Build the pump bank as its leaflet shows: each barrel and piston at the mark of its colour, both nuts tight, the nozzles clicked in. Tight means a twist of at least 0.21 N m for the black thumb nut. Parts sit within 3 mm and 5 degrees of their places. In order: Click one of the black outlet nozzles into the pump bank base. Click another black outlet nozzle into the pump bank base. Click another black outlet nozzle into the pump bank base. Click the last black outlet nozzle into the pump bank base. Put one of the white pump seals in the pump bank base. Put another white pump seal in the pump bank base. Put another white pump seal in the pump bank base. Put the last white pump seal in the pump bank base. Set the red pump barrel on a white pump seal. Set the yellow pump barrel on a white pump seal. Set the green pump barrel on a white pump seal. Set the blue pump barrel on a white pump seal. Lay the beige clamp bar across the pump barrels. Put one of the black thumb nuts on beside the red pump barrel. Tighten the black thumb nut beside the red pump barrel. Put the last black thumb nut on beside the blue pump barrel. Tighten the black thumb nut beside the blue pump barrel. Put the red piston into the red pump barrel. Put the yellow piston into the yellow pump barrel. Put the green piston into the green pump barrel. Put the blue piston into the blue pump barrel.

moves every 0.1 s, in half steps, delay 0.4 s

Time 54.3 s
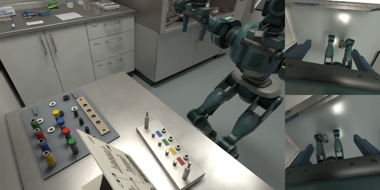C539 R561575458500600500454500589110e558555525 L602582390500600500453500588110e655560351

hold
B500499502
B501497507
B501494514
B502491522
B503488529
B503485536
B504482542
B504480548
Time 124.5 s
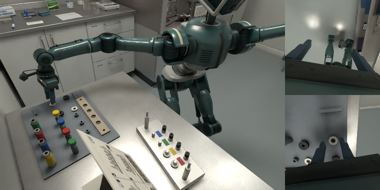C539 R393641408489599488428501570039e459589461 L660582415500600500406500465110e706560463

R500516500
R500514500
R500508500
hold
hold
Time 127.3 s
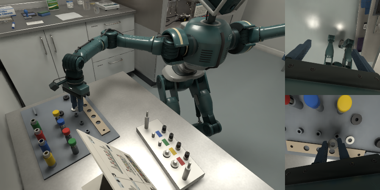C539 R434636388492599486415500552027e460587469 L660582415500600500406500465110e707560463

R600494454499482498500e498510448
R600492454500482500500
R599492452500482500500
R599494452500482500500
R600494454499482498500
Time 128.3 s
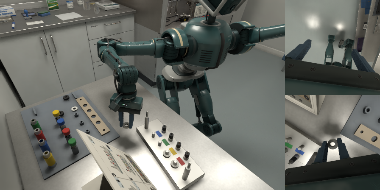C539 R490633362497599484402501520027e460589442 L660582415500600500406500465110e706560463

R569510468
R544520480499496498500
R522514490499498498500
R507504497
hold
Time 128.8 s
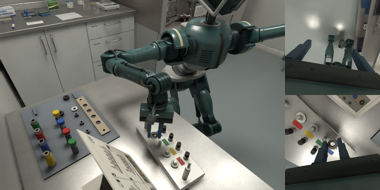C539 R516632350499599484400500507027e469592418 L660582415500600500406500465110e706560463

hold
R498506501
R498512501
R498516501
R500516500
R500520500
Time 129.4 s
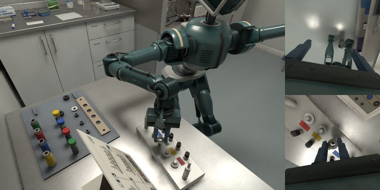C539 R520634348500599484400501506027e472593414 L660582415500600500406500465110e706560463

R500524500
R500518500
R500514500
hold
hold
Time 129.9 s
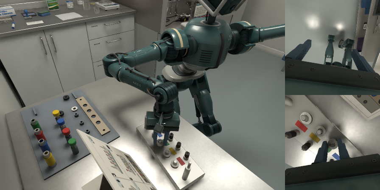C539 R520639348500599484400501506027e471594414 L660582415500600500406500465110e706560463

hold
R500500500500500500515
R500500500500500500512
hold
hold
R500488500
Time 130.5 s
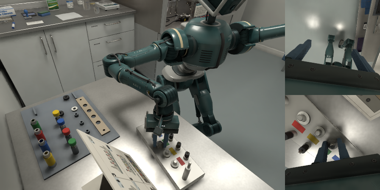C539 R520642348500599484400501506027e471594414 L660582415500600500406500465110e706560463

R500466500
R489454505500502500500
R470454516500504500500
R445464530503506501500
R424478540504510500500
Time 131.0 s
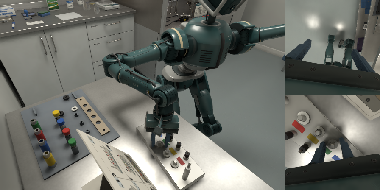C539 R520641348500599484400501506039e471594414 L660582415500600500406500465110e706560463

R411492546504512500500
R408500549504514500500
R408504549504516500500e472492577
R410504548504516500500e478498576
R410504548504516498500
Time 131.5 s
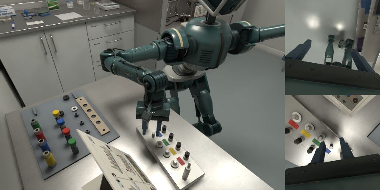C539 R508630354499599485401501511039e466591423 L660582415500600500406500465110e706560463

R408504549505516497500
R408506549506516499500
R408506549504516500500
R410504548504516500500
R410502548506516499500e500498544
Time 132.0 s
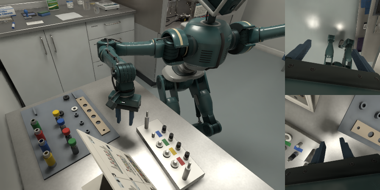C539 R483631368498599489403501525039e460589444 L660582415500600500406500465110e706560463

R408504549506516499500e502500537
R408504549504516498500e502500532
R410506548504516498500
R409508546504514500500
R411512546504512500500
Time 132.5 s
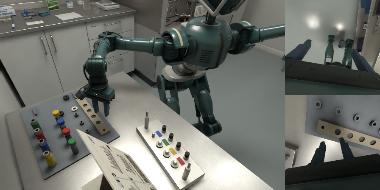C539 R457632381498600494408501540039e459587460 L660582415500600500406500465110e706560463

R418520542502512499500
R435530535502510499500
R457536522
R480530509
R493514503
